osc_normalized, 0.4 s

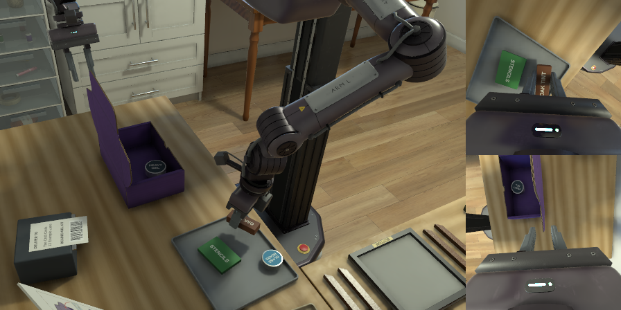R 597 -57 1030, -4 37 -93, 100 1 -4, 31. L 385 406 856, 11 -19 -98, -87 -50 0, 27. Base. Camera 788 1008 1623, -41 -66 -63, -88 48 7

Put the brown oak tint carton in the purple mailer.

[0.000, 0.000, 0.000, 0.000, 0.000, 0.000, 0.43, 0.228, -0.230, 0.097, 0.000, -0.002, 0.431, 0.55, 0.000, 0.000, 0.000]
